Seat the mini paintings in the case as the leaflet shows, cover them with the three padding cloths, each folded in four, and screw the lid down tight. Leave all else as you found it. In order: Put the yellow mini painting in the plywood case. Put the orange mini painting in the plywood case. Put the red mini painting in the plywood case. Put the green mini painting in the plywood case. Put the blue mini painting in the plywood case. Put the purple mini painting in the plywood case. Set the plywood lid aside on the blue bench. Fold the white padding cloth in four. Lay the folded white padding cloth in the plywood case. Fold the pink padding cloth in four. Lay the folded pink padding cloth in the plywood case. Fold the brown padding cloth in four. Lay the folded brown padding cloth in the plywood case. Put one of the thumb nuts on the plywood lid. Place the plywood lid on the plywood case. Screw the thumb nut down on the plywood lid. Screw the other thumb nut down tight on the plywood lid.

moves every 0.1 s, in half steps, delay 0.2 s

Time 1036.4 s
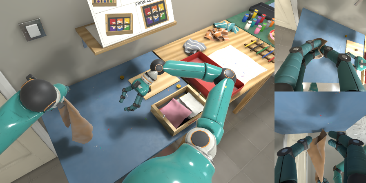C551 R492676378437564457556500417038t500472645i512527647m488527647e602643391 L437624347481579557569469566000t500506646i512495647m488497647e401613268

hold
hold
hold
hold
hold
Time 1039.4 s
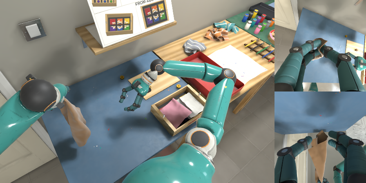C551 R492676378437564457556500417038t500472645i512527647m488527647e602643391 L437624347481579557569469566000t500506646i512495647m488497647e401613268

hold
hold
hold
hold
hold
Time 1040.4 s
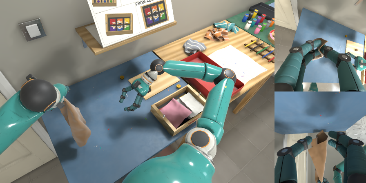C551 R492676378437564457556500417038t500472645i512527647m488527647e602643391 L437624347481579557569469566000t500506646i512495647m488497647e401613268

hold
hold
hold
hold
hold
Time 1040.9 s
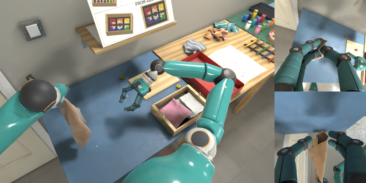C551 R492676378437564457556500417038t500472645i512527647m488527647e602643391 L437624347481579557569469566000t500506646i512495647m488497647e401613268

hold
hold
hold
hold
hold
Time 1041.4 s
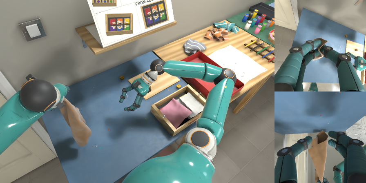C551 R492676378437564457556500417038t500472645i512527647m488527647e602643391 L437624347481579557569469566000t500506646i512495647m488497647e401613268

hold
hold
hold
hold
hold
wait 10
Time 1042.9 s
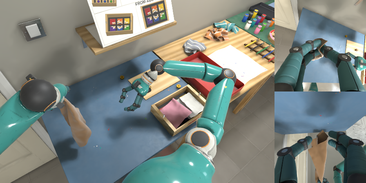C551 R492676378437564457556500417038t500472645i512527647m488527647e602643391 L437624347481579557569469566000t500506646i512495647m488497647e401613268

hold
hold
hold
hold
hold
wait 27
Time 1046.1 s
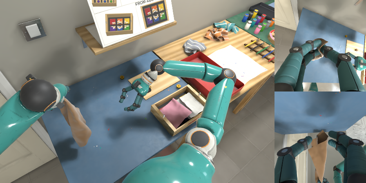C551 R492676378437564457556500417038t500472645i512527647m488527647e602643391 L437624347481579557569469566000t500506646i512495647m488497647e401613268

hold
hold
hold
hold
hold
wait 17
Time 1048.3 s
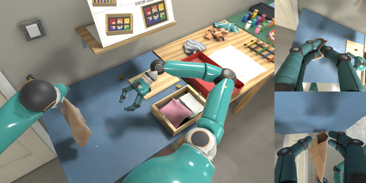C551 R492676378437564457556500417038t500472645i512527647m488527647e602643391 L437624347481579557569469566000t500506646i512495647m488497647e401613268

hold
hold
hold
hold
hold
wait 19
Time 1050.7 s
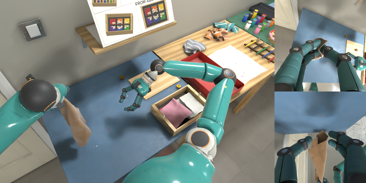C551 R492676378437564457556500417038t500472645i512527647m488527647e602643391 L437624347481579557569469566000t500506646i512495647m488497647e401613268

hold
hold
hold
hold
hold
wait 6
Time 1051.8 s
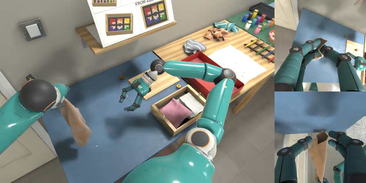C551 R492676378437564457556500417038t500472645i512527647m488527647e602643391 L437624347481579557569469566000t500506646i512495647m488497647e401613268

hold
hold
hold
hold
hold
